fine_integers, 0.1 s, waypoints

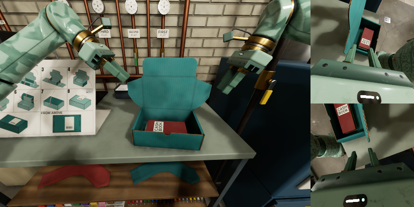R 644 -201 1033, 1 39 -92, 100 -7 -2, 35. L 621 142 1070, 5 -71 -70, -99 -11 4, 35. Base. Head 5 28. Camera 279 8 1156, 88 8 -47, 9 -100 0
64426,-20136,103292,-20740,-19277,-3985,3504,62138,14191,107026,18687,-16337,7394,3541,0,0,0,858,4893

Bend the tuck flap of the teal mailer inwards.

67008,-19733,103596,-19946,-19893,-4136,3504,67212,11807,110312,16387,-16370,8350,3635,-31,-27,9,807,4936
